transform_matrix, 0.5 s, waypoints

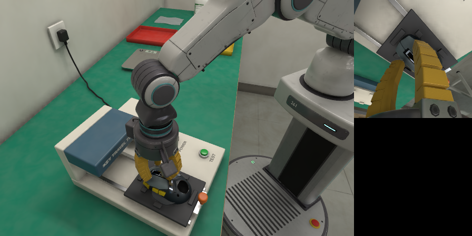R 614 -25 92, 2 0 -100, -100 -6 -2, 34. Camera 734 256 533, -38 -64 -66, -87 50 2
matrix: 0.056 -0.998 0.019 0.614 -0.998 -0.056 -0.001 -0.025 0.002 -0.019 -1.000 0.092; gripper: 0.034

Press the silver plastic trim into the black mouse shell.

matrix: 0.054 -0.998 0.013 0.602 -0.999 -0.054 0.000 -0.004 0.001 -0.013 -1.000 0.115; gripper: 0.036
